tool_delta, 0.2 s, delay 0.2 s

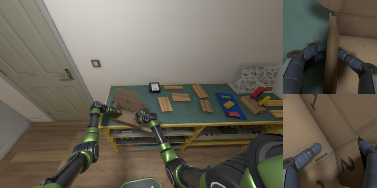R -30 812 542, -24 57 79, 66 -50 56, 48, tips 0 -25 143, 12 39 147, -12 40 146. L -242 812 582, 18 82 55, 95 0 -31, 20, tips 0 22 144, 12 -12 146, -12 -17 144. Base. Camera 840, 0 71 71, 100 0 0

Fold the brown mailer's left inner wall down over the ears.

R488493506500496495507t500490503i500494500m500499500 L505498498500500500480t500483495i500517494m500506498 B500500500
